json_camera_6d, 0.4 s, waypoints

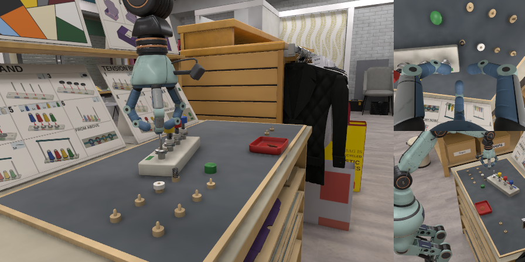R -79 0 539, 4 98 20, -73 17 -66, 33, tips 0 -25 132, 21 12 133, -21 12 133. Base. Camera 221, -4 -98 -21
{"arm": {"position": [-0.079, 0.000, 0.539], "rotation": [0.678, 0.125, -0.724, -0.734, 0.166, -0.658], "gripper": 0.033, "thumb": [0.000, -0.025, 0.132], "index": [0.021, 0.012, 0.133], "middle": [-0.021, 0.012, 0.133]}, "base": [0.000, 0.000, 0.000]}

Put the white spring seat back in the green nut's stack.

{"arm": {"position": [-0.079, 0.000, 0.539], "rotation": [0.678, 0.125, -0.724, -0.734, 0.166, -0.659], "gripper": 0.104, "thumb": [0.000, -0.069, 0.149], "index": [0.057, 0.033, 0.149], "middle": [-0.056, 0.032, 0.149]}, "base": [0.000, 0.000, 0.000]}
